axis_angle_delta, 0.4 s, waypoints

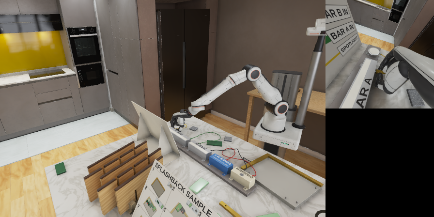R 524 -594 26, 29 -16 -94, -39 -92 4, 0, tips 22 51 154, 26 80 157, 9 64 89, -14 61 79, -32 59 72. Base. Camera 1623 164 795, -72 -57 -40, -60 80 -4

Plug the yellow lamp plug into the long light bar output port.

position: 0.9 -0.2 0.1; rotation: -0.17 0.65 0.74 0.2; thumb: 0.6 2.0 -1.0; index: 0.5 -2.1 -1.3; middle: 0.0 0.1 -0.1; ring: 0.0 0.0 0.0; little: 0.0 0.0 0.0
base: 0.0 0.0 0.0
